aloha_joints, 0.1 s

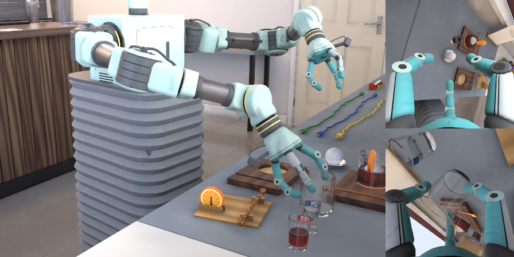R joints 87 24 -105 77 71 -58 -43, 721 -114 822, 62 10 -78, -52 79 -32, 76, tips 0 -47 146, 32 19 147, -45 28 147. L joints 72 66 -54 111 -126 87 -9, 558 325 990, 58 -28 -77, 70 -33 64, 70, tips 0 43 147, 37 -21 147, -37 -21 147. Torso joints 284. Base. Camera 1202 -1075 1249, -63 73 -27, 75 66 0
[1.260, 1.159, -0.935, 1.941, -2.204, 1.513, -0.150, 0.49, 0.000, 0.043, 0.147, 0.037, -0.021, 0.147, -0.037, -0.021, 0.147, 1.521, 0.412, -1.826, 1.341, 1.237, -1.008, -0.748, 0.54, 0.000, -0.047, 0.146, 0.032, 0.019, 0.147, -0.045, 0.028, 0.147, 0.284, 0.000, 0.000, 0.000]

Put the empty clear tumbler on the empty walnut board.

[1.261, 1.160, -0.935, 1.944, -2.204, 1.515, -0.149, 0.49, 0.000, 0.043, 0.147, 0.038, -0.021, 0.147, -0.038, -0.021, 0.147, 1.584, 0.480, -1.811, 1.529, 1.273, -1.013, -0.826, 0.43, 0.000, -0.043, 0.146, 0.032, 0.019, 0.147, -0.037, 0.018, 0.146, 0.284, 0.000, 0.000, 0.000]
